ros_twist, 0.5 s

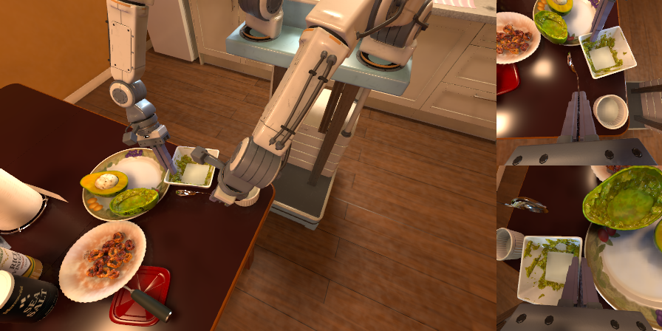R 747 -266 48, 23 39 -89, 29 -90 -32, 4. L 793 -76 118, -5 -45 -89, -99 -8 9, 1. Camera 1001 118 626, -52 -25 -81, -43 90 -1

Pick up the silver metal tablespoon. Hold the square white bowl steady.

right_twist: {linear: {x: 0.000, y: 0.000, z: 0.000}, angular: {x: 0.00, y: 0.00, z: 0.00}}
right_gripper: {position: 0.000}
left_twist: {linear: {x: 0.029, y: 0.010, z: -0.034}, angular: {x: -0.40, y: 0.17, z: 0.49}}
left_gripper: {position: 0.000}
